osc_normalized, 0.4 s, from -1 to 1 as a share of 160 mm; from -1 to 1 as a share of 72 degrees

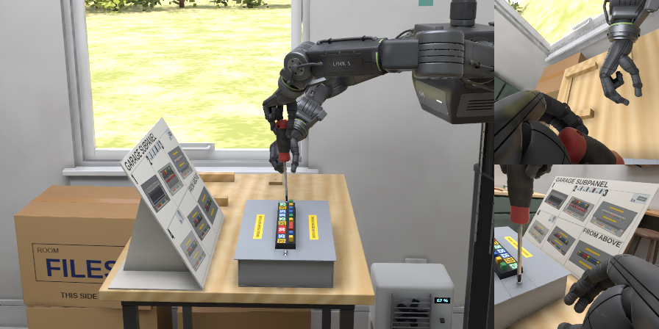R 511 10 115, -3 59 -81, 94 28 17, 18, tips 13 24 104, 20 54 105, 5 55 105, -8 34 56, -18 33 50. L 549 141 246, 0 1 -100, -40 92 1, 26, tips 12 -20 104, 21 -58 106, 5 -58 105, -8 -36 47, -18 -35 43. Base. Camera 861 1698 619, -14 -95 -27, -99 15 -1

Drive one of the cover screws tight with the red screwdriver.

[-0.002, 0.002, 0.001, 0.000, 0.000, 0.000, 0.55, 0.000, 0.000, 0.000, 0.000, 0.000, 0.000, 0.000, 0.000, 0.000, 0.000, 0.000, 0.000, 0.000, 0.000, 0.000, -0.026, 0.033, 0.001, 0.002, 0.002, 0.601, 0.73, 0.000, 0.000, 0.000, 0.000, 0.000, 0.000, 0.000, 0.000, 0.000, 0.000, 0.000, 0.000, 0.000, 0.000, 0.000, 0.000, 0.000, 0.000]
